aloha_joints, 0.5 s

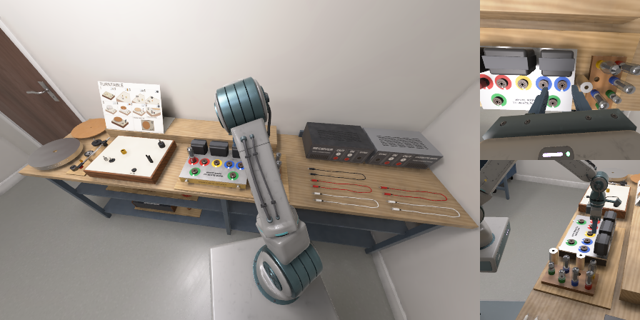R joints -22 37 -28 91 20 57 -2, 611 29 199, 0 0 -100, -18 -98 0, 46. Torso joints 549. Base. Head -10 48. Camera 1 137 759, 66 -12 -74, -17 -99 0
[-0.392, 0.644, -0.495, 1.593, 0.350, 0.992, -0.030, 0.42, 0.549, 0.000, 0.000, 0.000, -0.173, 0.837]

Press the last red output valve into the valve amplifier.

[-0.168, 0.639, -0.490, 1.659, 0.357, 0.932, -0.421, 0.42, 0.550, 0.000, 0.000, 0.000, -0.172, 0.838]
